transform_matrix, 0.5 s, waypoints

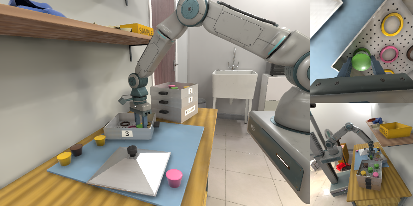R 615 -188 56, 0 0 -100, 77 -64 -1, 47. Camera 402 543 382, 18 -95 -27, -98 -18 -4
matrix: 0.636 0.772 -0.004 0.615 0.772 -0.636 0.004 -0.188 0.001 -0.005 -1.000 0.056; gripper: 0.047

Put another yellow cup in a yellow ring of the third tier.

matrix: 0.643 0.766 -0.004 0.615 0.766 -0.643 0.004 -0.188 0.001 -0.006 -1.000 0.054; gripper: 0.063
